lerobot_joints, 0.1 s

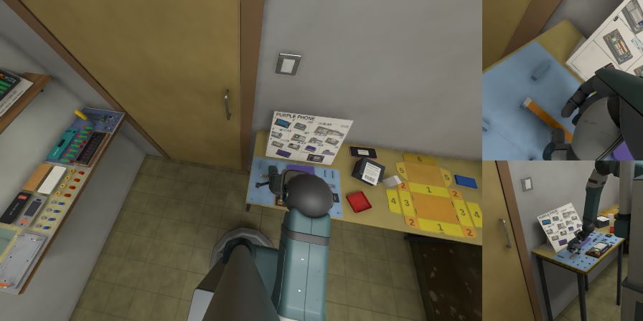R joints -91 67 100 -24 0, 38 553 12, 0 -1 -100, -1 100 -1, 9, tips 17 29 107, 18 64 108, 6 43 74. Torso joints 802. Base. Head 100 66. Camera -71 232 908, -7 40 -91, 98 18 0
{"j1.pos": -90.7, "j2.pos": 67.3, "j3.pos": 100.3, "j4.pos": -24.3, "j5.pos": 0.3, "grip.pos": 10, "thumb_x.pos": 17.4, "thumb_y.pos": 29.5, "thumb_z.pos": 106.6, "index_x.pos": 17.5, "index_y.pos": 64.1, "index_z.pos": 108.1, "middle_x.pos": 6.3, "middle_y.pos": 43.5, "middle_z.pos": 73.8, "t1.pos": 801.7, "forward.pos": 0.0, "left.pos": 0.0, "turn_left.pos": 0.0, "pan.pos": 100.4, "tilt.pos": 65.9}

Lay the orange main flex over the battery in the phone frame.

{"j1.pos": -90.8, "j2.pos": 68.5, "j3.pos": 99.5, "j4.pos": -24.8, "j5.pos": 0.7, "grip.pos": 10, "thumb_x.pos": 17.4, "thumb_y.pos": 29.6, "thumb_z.pos": 106.7, "index_x.pos": 17.2, "index_y.pos": 63.7, "index_z.pos": 108.1, "middle_x.pos": 6.2, "middle_y.pos": 43.5, "middle_z.pos": 73.6, "t1.pos": 801.7, "forward.pos": 0.2, "left.pos": 0.0, "turn_left.pos": 0.0, "pan.pos": 100.2, "tilt.pos": 65.9}
